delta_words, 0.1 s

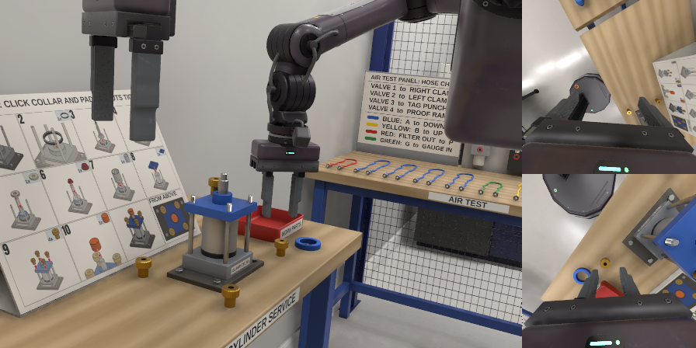R 55 272 960, -1 100 0, -96 -1 -30, 38. L -126 72 530, 0 100 0, -52 0 86, 110. Base. Camera 358, 2 21 98, 100 -8 0

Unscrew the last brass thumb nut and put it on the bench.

R left 14 up 24 near 6 cw 22 L left 1 up 1 tipaway 0 B500500500
